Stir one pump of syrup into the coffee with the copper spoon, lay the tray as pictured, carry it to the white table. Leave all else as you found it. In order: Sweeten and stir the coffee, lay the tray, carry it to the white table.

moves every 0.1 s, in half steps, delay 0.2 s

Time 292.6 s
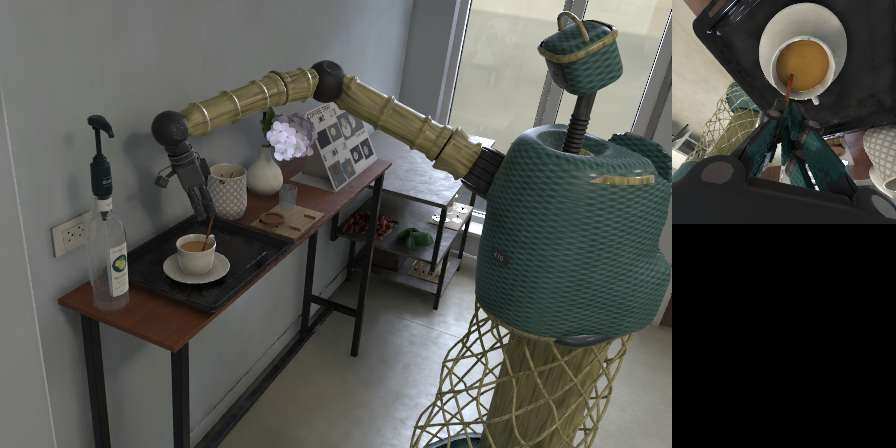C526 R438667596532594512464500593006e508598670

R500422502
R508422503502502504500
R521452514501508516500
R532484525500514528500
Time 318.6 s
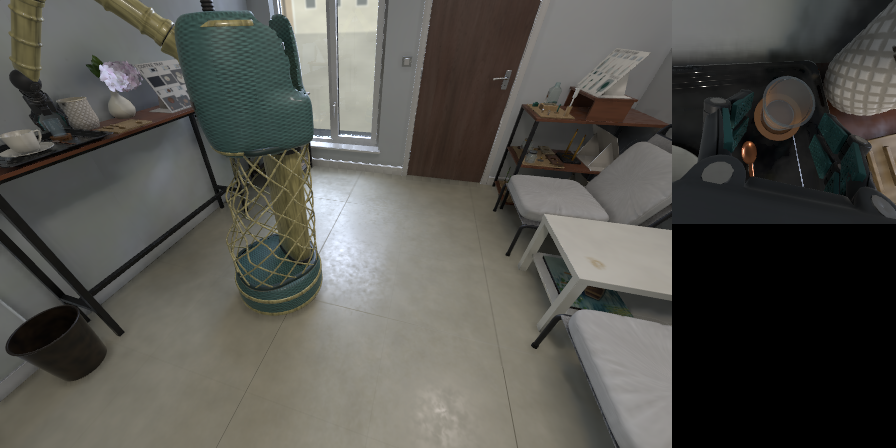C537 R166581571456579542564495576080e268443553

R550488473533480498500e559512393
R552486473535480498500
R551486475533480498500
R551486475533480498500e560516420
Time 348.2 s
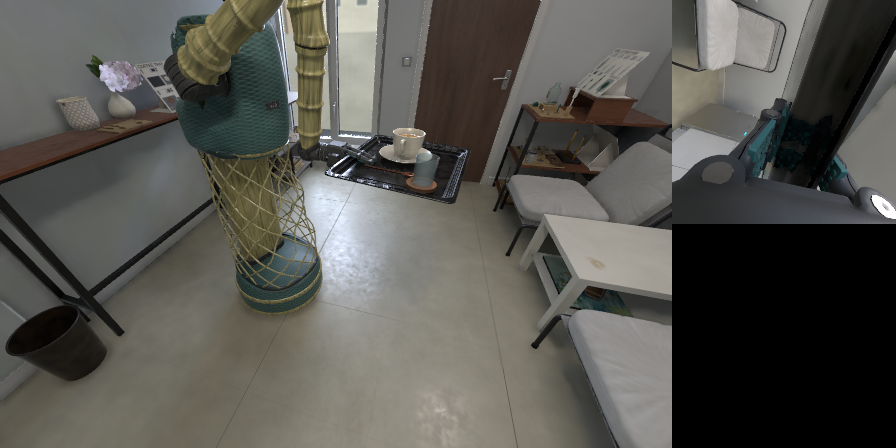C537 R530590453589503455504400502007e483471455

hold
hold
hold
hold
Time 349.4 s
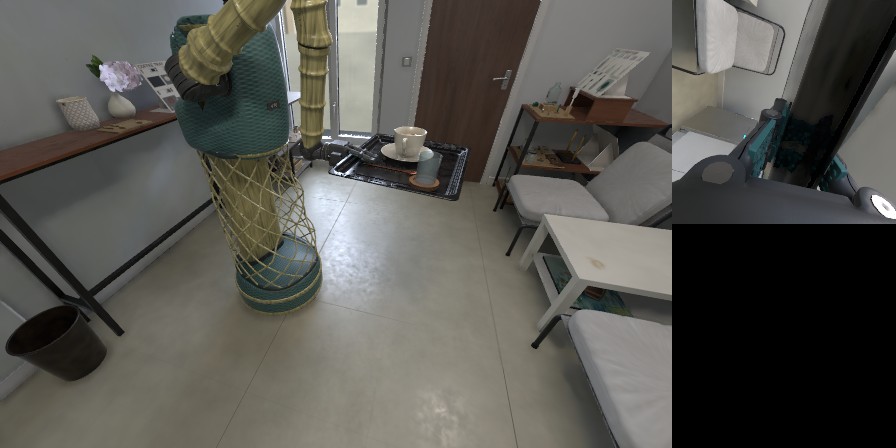C537 R535590459591503459504400502007e490471460

R501490504 B500500566
R502490502497498483500 B500500572
B500500576
B500500576
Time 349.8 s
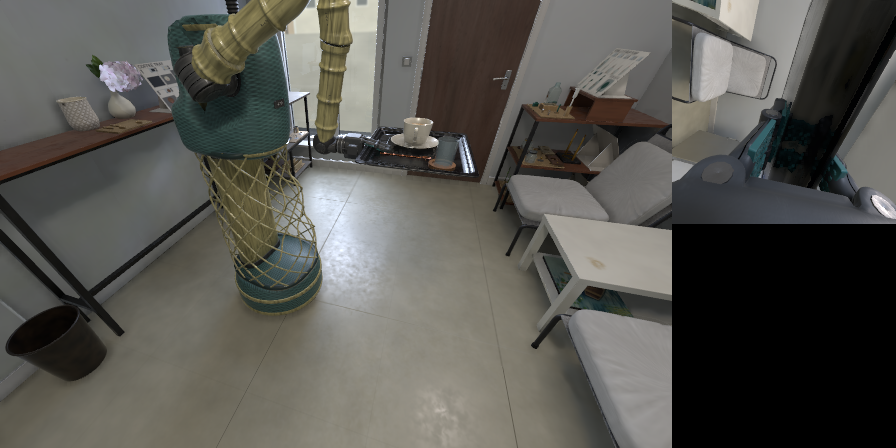C537 R551590485597503476504400503007e507471480

B500500572
B500500569
R498488500503500484500 B500500561
R498490500 B500500551
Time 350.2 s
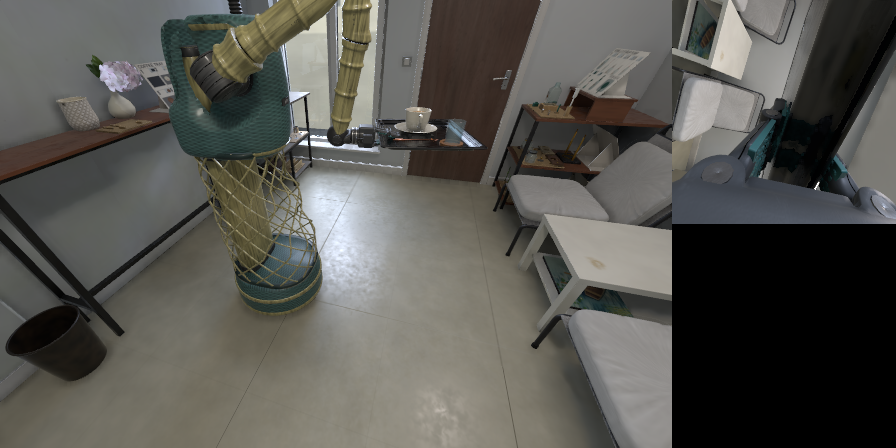C537 R564590521600502499502400505007e522471505

R498490500505502485500 B500500540
R498490498 B500500528
R499490496507502485500 B500500514
R499490494
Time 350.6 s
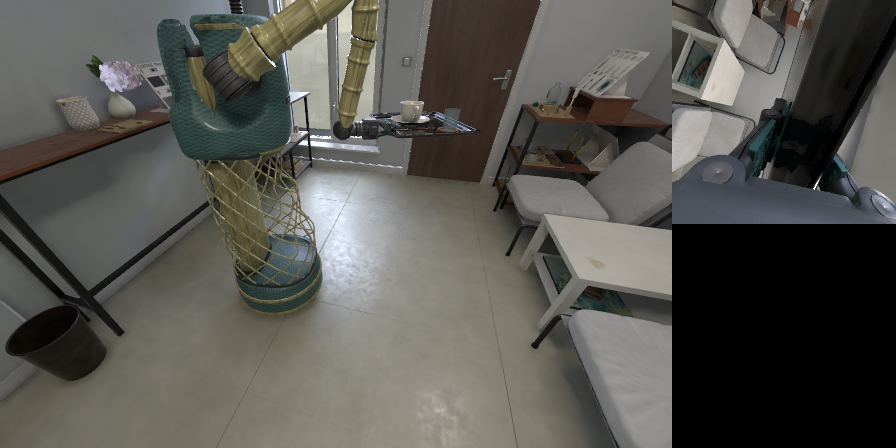C537 R567590544599502513501400507007e528471521

hold
hold
R499490504511498486500
hold
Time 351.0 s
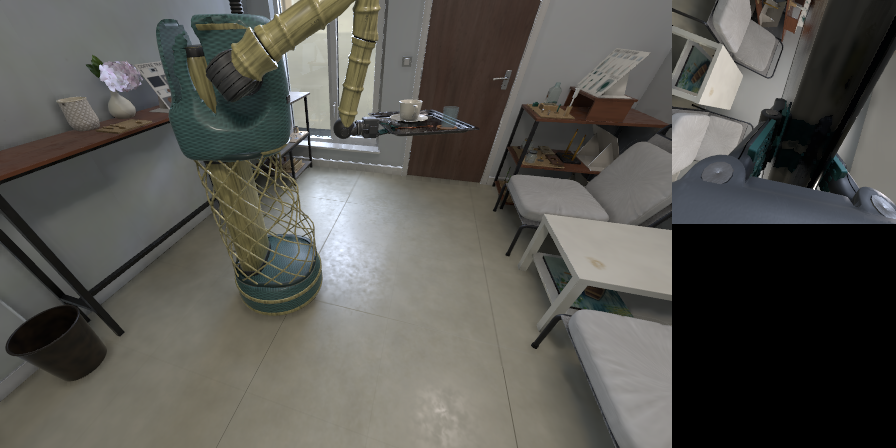C537 R568590546599502514501400507007e528471522

R500490500508502487500
hold
R500488500509500485500
hold
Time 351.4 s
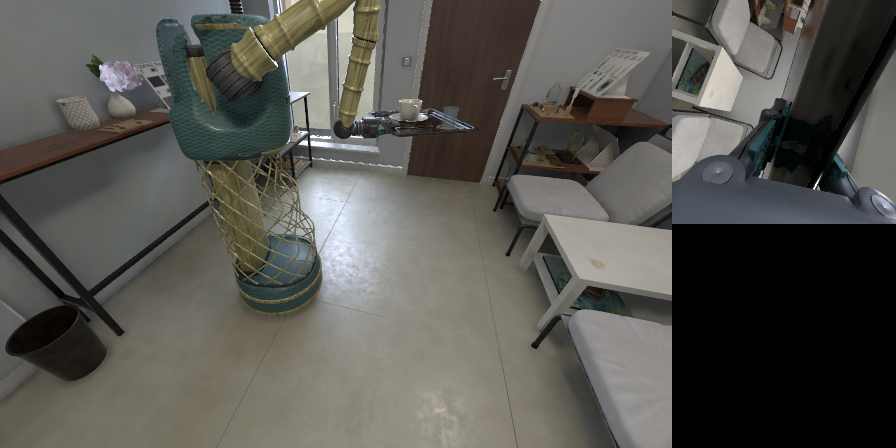C537 R568590546599503513502400506007e528471521

R498492500
hold
hold
hold
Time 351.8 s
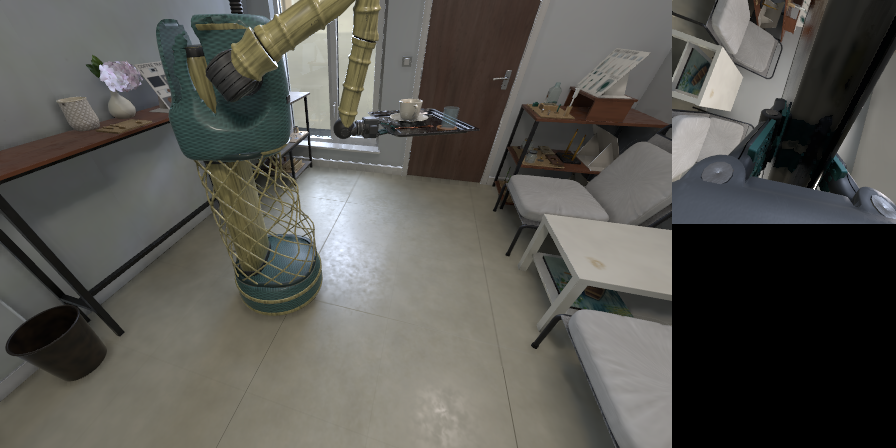C537 R567590546599502514502400505007e528472521

hold
hold
hold
hold
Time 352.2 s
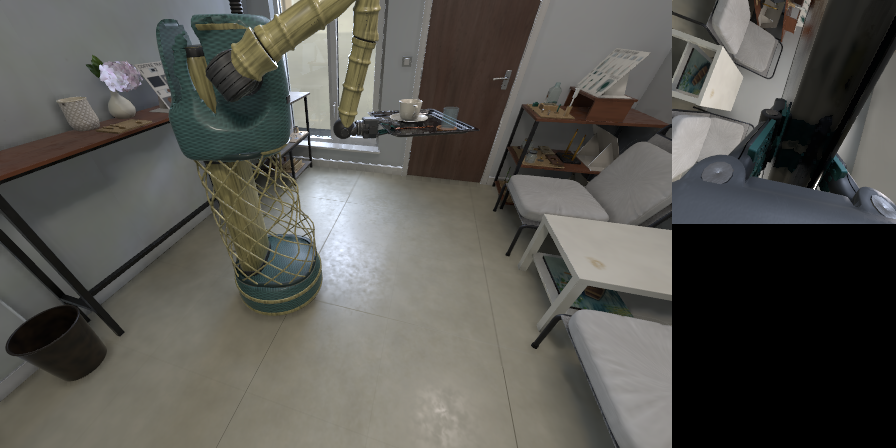C537 R567590546599502514502400505007e528471521

hold
hold
hold
hold
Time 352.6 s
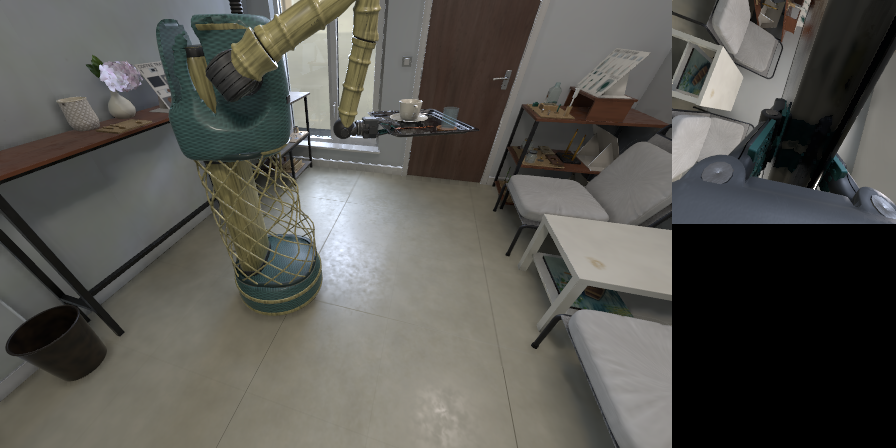C537 R567590546599502514502400505007e528471521

hold
hold
hold
hold
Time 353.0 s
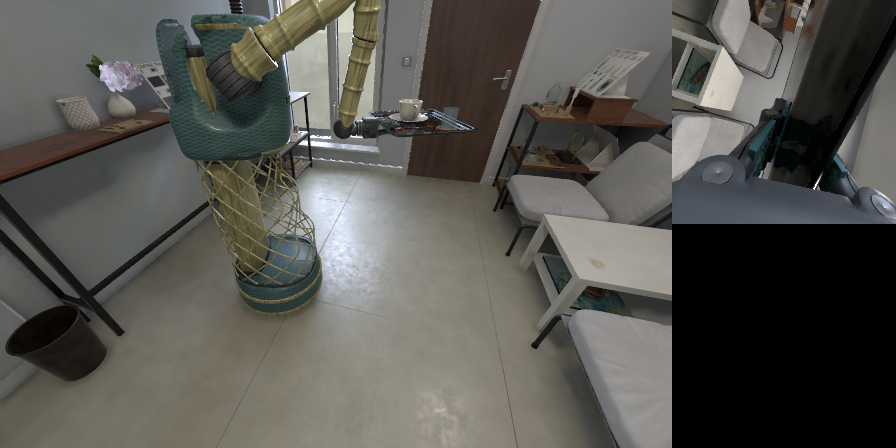C537 R567590546599502514502400505007e528471521

hold
hold
hold
hold
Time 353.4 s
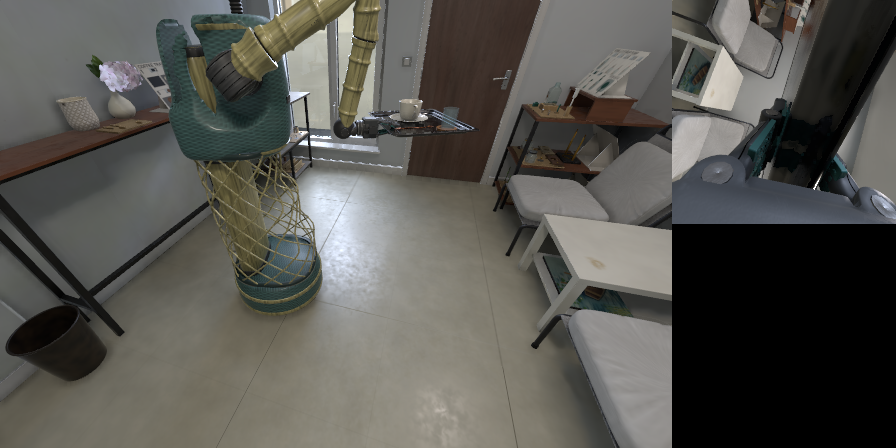C537 R567590546599502514502400505007e528471521

hold
hold
hold
hold
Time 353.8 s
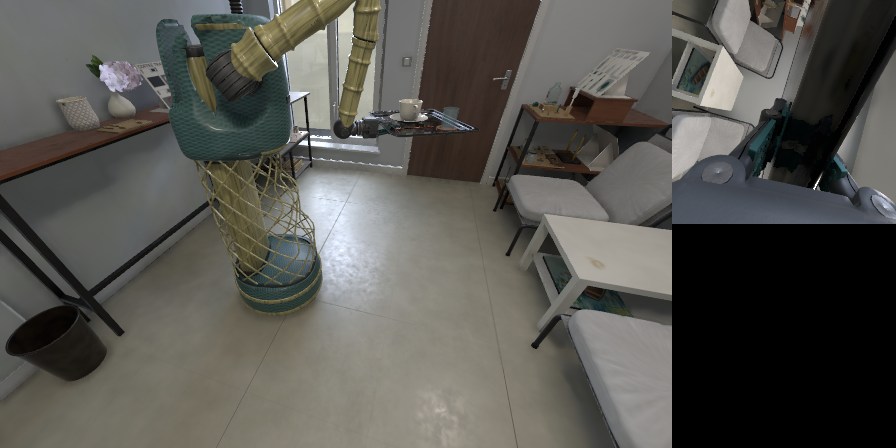C537 R567590546599502514502400505007e528471521

hold
hold
hold
hold
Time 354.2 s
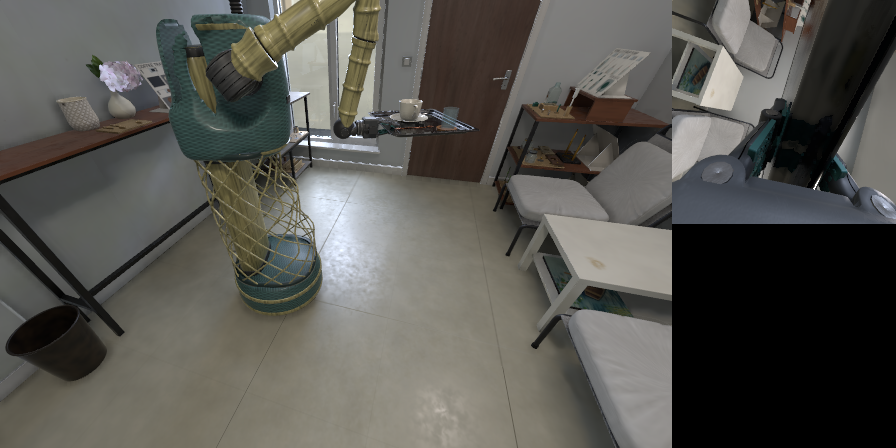C537 R567590546599502514502400505007e528471521

hold
hold
hold
hold
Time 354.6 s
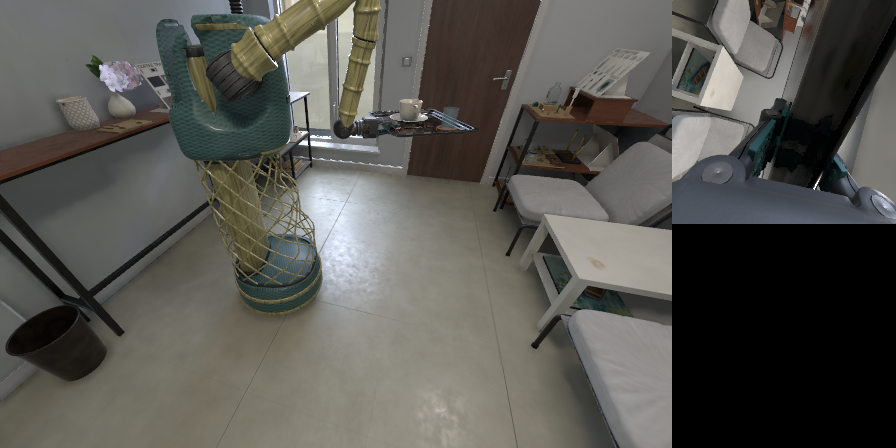C537 R567590546599502514502400505007e528471521

hold
hold
hold
hold
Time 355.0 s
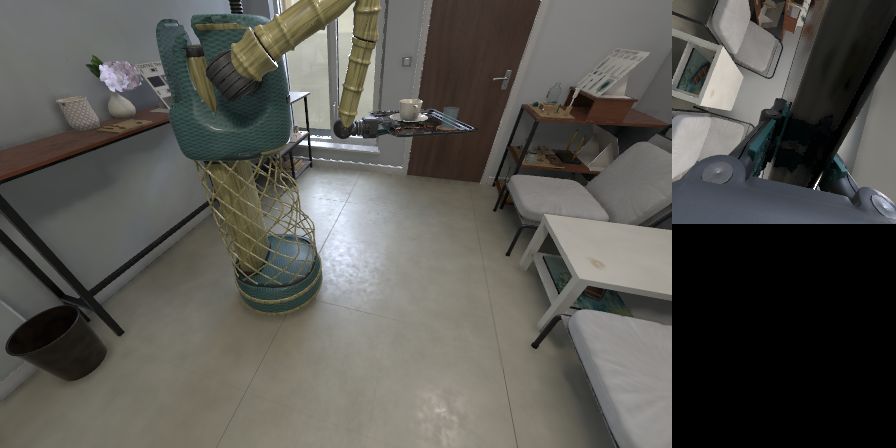C537 R567590546599502514502400505007e528471521

hold
hold
B501500500
B506500500
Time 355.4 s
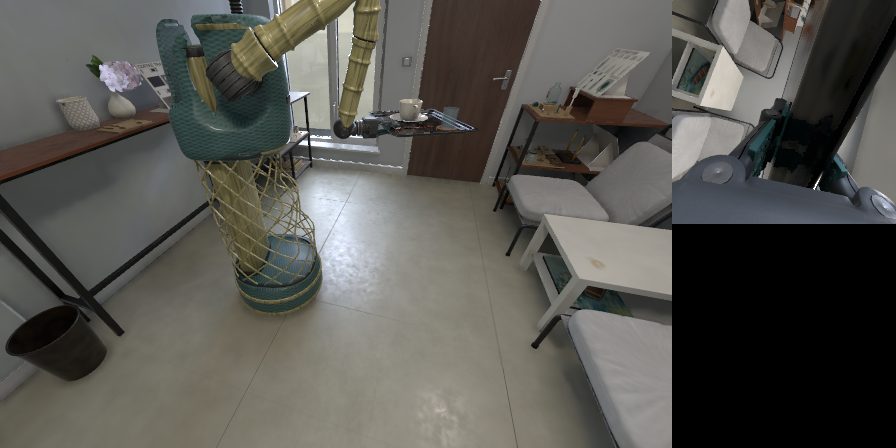C537 R567590546599502514502400505007e528471521

B514500500
B522500500
B529500500
B536500500
